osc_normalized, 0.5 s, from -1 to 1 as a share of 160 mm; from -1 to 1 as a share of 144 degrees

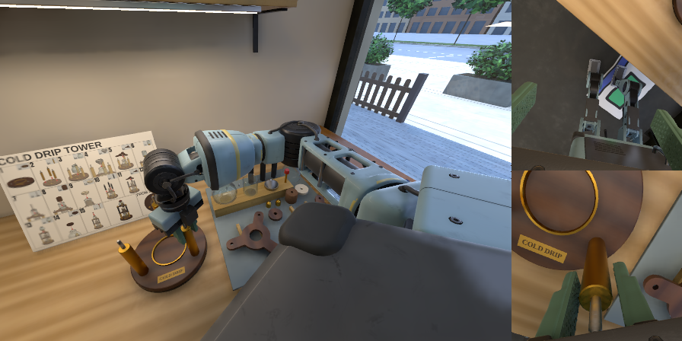R 473 -166 127, 0 1 -100, 18 -98 -1, 32. L 328 159 404, 0 0 -100, 0 -100 0, 110. Base. Head -50 38. Camera 154 -66 557, 51 -60 -62, -77 -64 0

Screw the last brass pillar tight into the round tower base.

[0.000, 0.000, 0.000, 0.000, 0.000, -0.238, 0.68, 0.000, 0.000, 0.000, 0.000, 0.000, 0.000, -1.00, 0.000, 0.000, 0.000, 0.000, 0.000]
